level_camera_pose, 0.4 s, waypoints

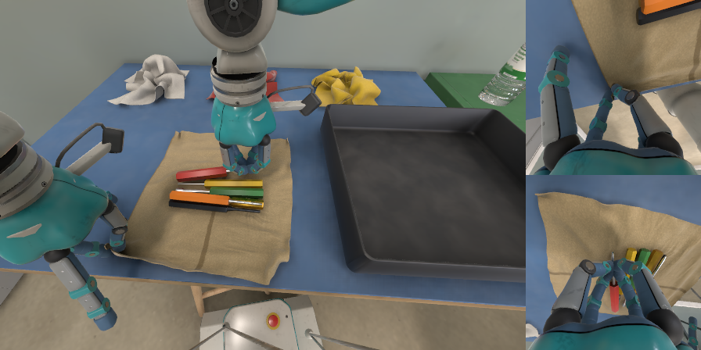R -26 250 217, 0 100 -1, -62 -1 -78, 0, tips 0 -6 121, 6 0 122, 0 7 122, -6 0 122. L -194 255 86, 0 100 -1, 91 0 42, 0, tips 0 6 126, 76 0 122, 0 -7 128, -84 0 118. Base. Head -9 52. Camera 277, 0 79 62, 100 0 0
R494562304500600499438499422000t500500500i500500500m500500500r500500500 L451564271500600499591500542000t500500500i500500500m500500500r500500500 B500500500 E500500

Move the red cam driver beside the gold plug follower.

R494559304t500518487i472500477m500473478r528500477 Lt500480487m500529482
